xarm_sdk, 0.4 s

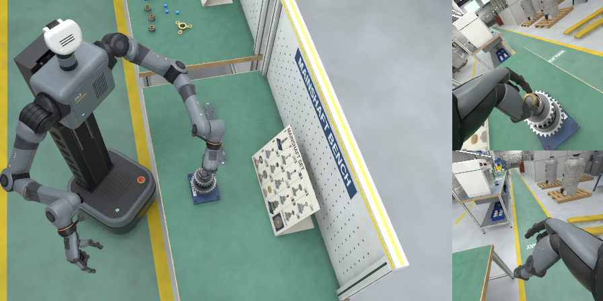R 514 -501 318, 62 25 -74, 29 -95 -8, 48, tips 17 2 124, 28 90 125, 6 44 75, -13 40 66. L 625 75 179, -13 -9 -99, -56 83 0, 16, tips 21 -24 124, 26 -70 124, 6 -45 63, -14 -43 56. Base. Camera 1062 -663 1922, -21 44 -87, 85 52 6
right.set_servo_cartesian([514.4, -501.4, 317.7, -174.0, -41.7, 13.1])
right.set_gripper_position(428)
right.move_thumb(16.9, 2.3, 123.8)
right.move_index(27.5, 90.2, 125.4)
right.move_middle(5.6, 44.0, 74.8)
right.move_ring(-13.1, 40.5, 66.4)
left.set_servo_cartesian([625.1, 74.7, 179.0, -179.8, -9.0, -145.9])
left.set_gripper_position(146)
left.move_thumb(21.0, -24.1, 123.6)
left.move_index(25.6, -69.5, 124.2)
left.move_middle(5.6, -44.6, 63.1)
left.move_ring(-13.6, -42.8, 56.2)
base.move(0.0, 0.0, 0.0)

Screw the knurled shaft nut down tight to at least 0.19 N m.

right.set_servo_cartesian([514.5, -501.9, 317.5, -173.9, -41.7, 13.1])
right.move_thumb(16.9, 2.0, 123.8)
right.move_index(27.4, 90.6, 125.3)
right.move_middle(5.6, 44.0, 74.9)
right.move_ring(-13.3, 40.5, 66.1)
left.set_servo_cartesian([626.3, 74.0, 179.9, -179.8, -8.9, -146.1])
left.set_gripper_position(6)
left.move_thumb(20.3, -42.7, 118.1)
left.move_index(24.1, -53.4, 119.2)
left.move_middle(5.6, -44.6, 63.0)
left.move_ring(-13.4, -42.4, 56.5)
